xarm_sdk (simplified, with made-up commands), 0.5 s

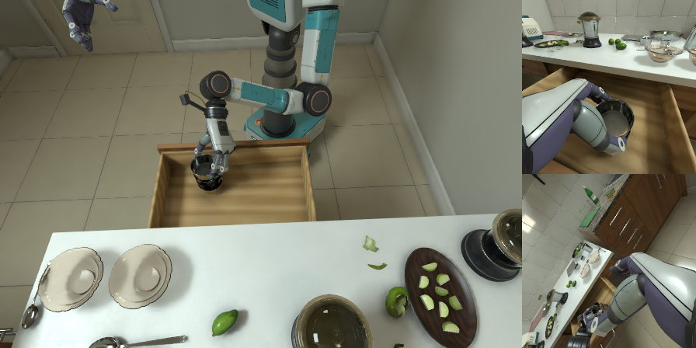R 599 -101 380, -4 98 -21, 93 -4 -37, 93, tips 15 -10 122, 21 103 119, 4 105 123, -13 105 119, -28 101 98. L 612 248 111, 61 -7 -79, -15 -99 -2, 65, tips 15 -5 122, 24 -87 123, 6 -84 123, -8 -28 64, -17 -31 56. Camera 816 667 777, -37 -37 -85, -68 73 -2
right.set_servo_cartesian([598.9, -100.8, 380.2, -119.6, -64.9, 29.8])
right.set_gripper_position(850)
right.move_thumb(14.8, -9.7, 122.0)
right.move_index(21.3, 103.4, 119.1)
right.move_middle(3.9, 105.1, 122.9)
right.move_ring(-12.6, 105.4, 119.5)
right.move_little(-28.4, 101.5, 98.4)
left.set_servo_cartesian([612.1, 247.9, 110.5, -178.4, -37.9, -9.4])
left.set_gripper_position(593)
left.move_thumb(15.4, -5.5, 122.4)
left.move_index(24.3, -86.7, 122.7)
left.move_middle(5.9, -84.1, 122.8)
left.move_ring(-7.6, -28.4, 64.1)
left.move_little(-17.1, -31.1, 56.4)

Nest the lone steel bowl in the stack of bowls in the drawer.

right.set_servo_cartesian([598.5, -101.3, 380.2, -119.6, -64.9, 29.7])
left.set_servo_cartesian([611.8, 247.3, 104.2, -178.4, -37.9, -15.8])
left.set_gripper_position(459)
left.move_thumb(14.9, -28.6, 119.4)
left.move_index(22.9, -73.0, 122.8)
left.move_middle(6.0, -71.9, 120.9)
left.move_ring(-7.7, -28.3, 63.2)
left.move_little(-16.4, -31.0, 57.7)
